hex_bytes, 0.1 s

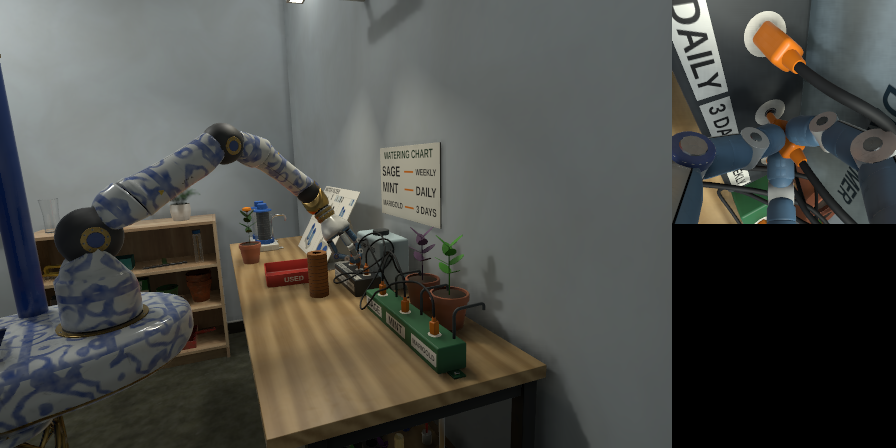R 45 300 1101, 54 83 -17, 79 -56 -24, 6, tips 0 -8 143, 12 3 145, -12 4 145. Base. Camera 384, -1 17 99, 100 5 0

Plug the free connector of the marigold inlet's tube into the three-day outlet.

80B8018037D37DE7E9F1580082E7D47C47DE7C68397E37BA800800800
